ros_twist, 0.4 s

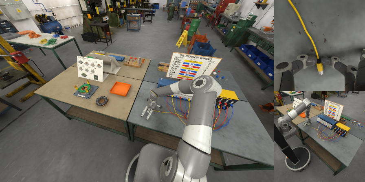R 557 178 3, 0 0 -100, -92 38 0, 8, tips 0 -18 157, 30 121 160, 0 14 160, -30 124 157. Base. Camera 15 179 889, 64 19 -74, 29 -96 0

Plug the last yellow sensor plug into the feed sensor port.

twist: {linear: {x: -0.001, y: -0.002, z: -0.001}, angular: {x: 0.00, y: 0.00, z: 0.00}}
gripper: {position: 0.000}
thumb: {thumb_x: 0.000, thumb_y: 0.014, thumb_z: -0.008}
index: {index_x: 0.000, index_y: -0.027, index_z: 0.024}
middle: {middle_x: 0.000, middle_y: -0.025, middle_z: -0.019}
ring: {ring_x: 0.000, ring_y: -0.023, ring_z: 0.017}
cmd_vel: {linear: {x: 0.000, y: 0.000}, angular: {z: 0.000}}
